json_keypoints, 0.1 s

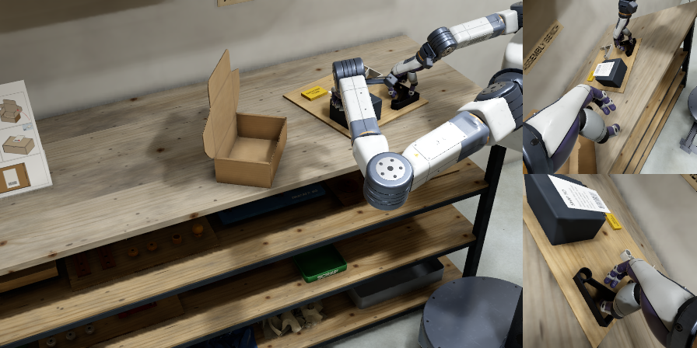R 501 -186 27, 0 0 -100, 97 23 0, 31, tips 15 23 124, 24 70 126, 6 69 125, -10 40 66, -21 39 59. L 448 234 171, 0 0 -100, -51 86 1, 26, tips 15 -26 124, 24 -67 125, 6 -67 126, -10 -40 66, -22 -39 59. Base. Camera -269 1538 1121, 49 -62 -61, -80 -60 -3
{"right": {"points": [501.3, -186.1, 147.0, 476.2, -191.9, 27.0, 526.3, -180.1, 27.0], "thumb": [15.1, 23.2, 124.0], "index": [24.2, 69.9, 125.7], "middle": [6.0, 69.4, 125.0], "ring": [-9.8, 40.2, 66.5], "little": [-21.1, 39.0, 59.2]}, "left": {"points": [448.3, 233.2, 290.7, 436.0, 253.7, 170.9, 459.5, 213.8, 170.6], "thumb": [14.8, -26.0, 124.2], "index": [23.9, -67.4, 125.2], "middle": [5.9, -67.4, 125.7], "ring": [-10.1, -40.2, 66.3], "little": [-21.7, -39.2, 59.1]}, "base": [0.0, 0.0, 0.000]}

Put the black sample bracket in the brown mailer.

{"right": {"points": [501.0, -186.0, 147.6, 477.0, -191.6, 27.6, 525.3, -180.2, 27.6], "thumb": [15.1, 25.2, 124.0], "index": [24.2, 66.9, 125.2], "middle": [6.0, 67.5, 125.0], "ring": [-9.8, 40.3, 66.3], "little": [-20.9, 39.0, 59.4]}, "left": {"points": [448.2, 233.3, 290.8, 436.0, 253.5, 170.9, 459.2, 214.1, 170.7], "thumb": [14.9, -26.2, 124.2], "index": [23.9, -66.8, 125.1], "ring": [-10.2, -40.5, 66.7], "little": [-21.2, -39.7, 58.4]}}
